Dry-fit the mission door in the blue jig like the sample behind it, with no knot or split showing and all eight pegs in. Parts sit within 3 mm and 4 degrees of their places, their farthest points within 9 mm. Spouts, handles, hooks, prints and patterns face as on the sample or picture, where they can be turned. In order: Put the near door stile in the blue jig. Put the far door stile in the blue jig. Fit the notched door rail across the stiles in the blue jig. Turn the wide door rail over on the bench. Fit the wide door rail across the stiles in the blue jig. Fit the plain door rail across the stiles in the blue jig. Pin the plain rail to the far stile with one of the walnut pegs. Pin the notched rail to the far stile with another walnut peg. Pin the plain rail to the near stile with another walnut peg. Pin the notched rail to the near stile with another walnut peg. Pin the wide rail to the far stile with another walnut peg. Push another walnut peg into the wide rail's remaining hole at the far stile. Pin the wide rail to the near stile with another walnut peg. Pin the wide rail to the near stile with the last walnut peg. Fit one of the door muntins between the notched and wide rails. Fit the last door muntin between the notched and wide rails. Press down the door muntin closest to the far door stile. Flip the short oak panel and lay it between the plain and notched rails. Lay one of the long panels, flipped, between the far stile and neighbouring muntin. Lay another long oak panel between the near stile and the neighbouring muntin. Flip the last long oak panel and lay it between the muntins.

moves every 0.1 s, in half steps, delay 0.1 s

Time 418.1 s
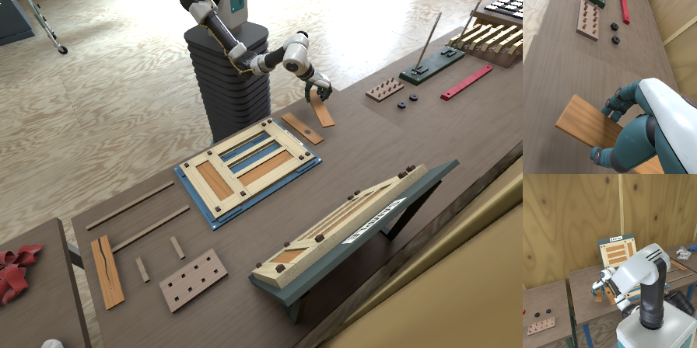C552 R542663469501600501599499511042t516513624i524570626m506571625r490543556l478542551e470652515

R394498430502558502500
R396496430500558500500
R394496430500558500500
R393496430500556500500
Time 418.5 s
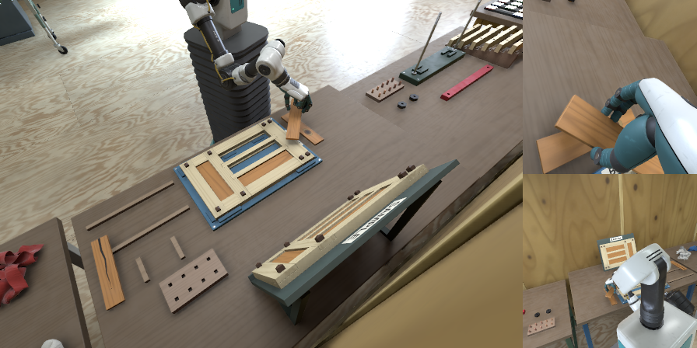C552 R521663454502600501596499472042t516513624i524570626m506571625r490543556l478542551e450657507

R394496430500556500500
R394496430500556500500
R398496433500556500500
R401496436500554500500
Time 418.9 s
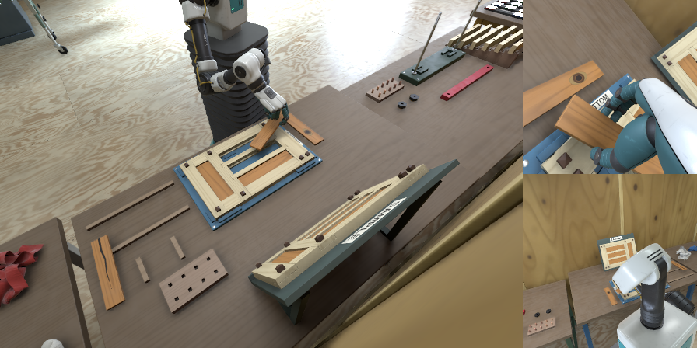C552 R503663441502600501581499442042t516513624i524570626m506571625r490543556l478542551e433657501

R415496447500546500500
R437500460500536502500
R464510478500520502500
R485520493
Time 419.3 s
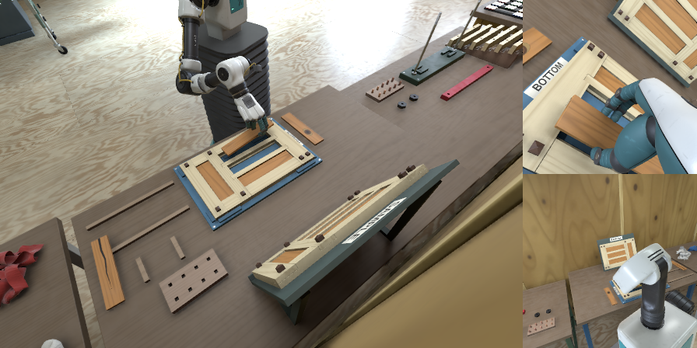C552 R485663429503600501557499418042t515513624i524570626m506571625r490543556l478542551e414651495

R496516501500502500500
hold
hold
R502494502498500502500
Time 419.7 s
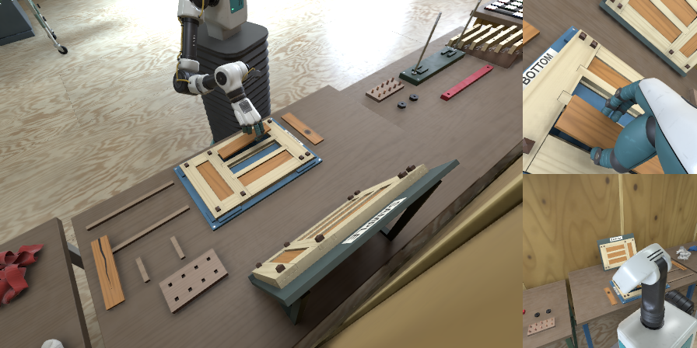C552 R484666429503600501555499417042t515513624i524570626m506571625r490543556l478542551e413651496

hold
R501496504
hold
R499502504500498500500
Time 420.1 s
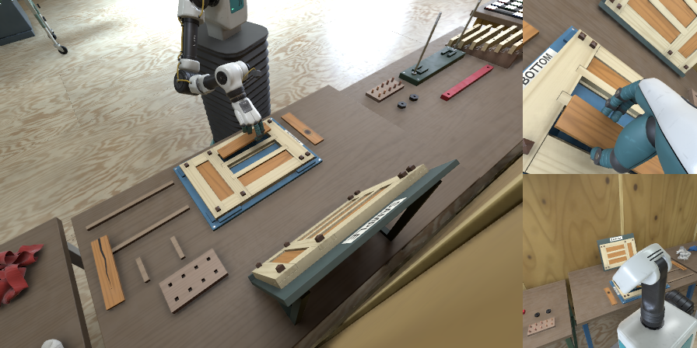C552 R484666429502600500555499417042t515513624i524570626m506571625r490543556l478542551e414652496

R500508502502496500500
R500512502
hold
hold
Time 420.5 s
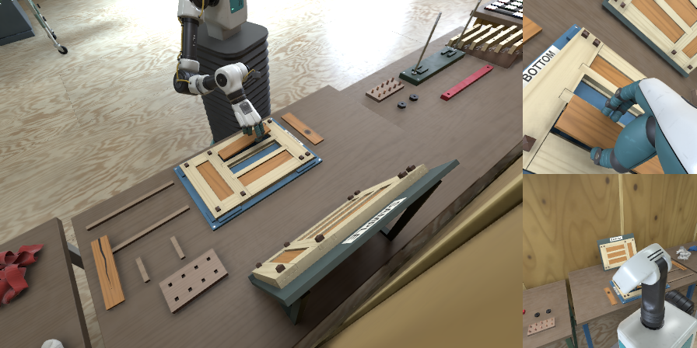C552 R484668429502600501557500418042t515513624i524570626m506571625r490543556l478542551e413652497

hold
R500504502
R500512502
R499518504
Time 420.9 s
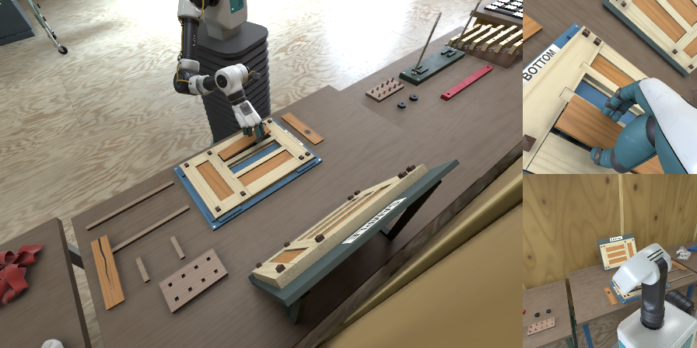C552 R484669429502600501557500418042t515513624i524570626m506571625r490543556l478542551e413652497

R499516504
R498510502
R496502499
R496496499
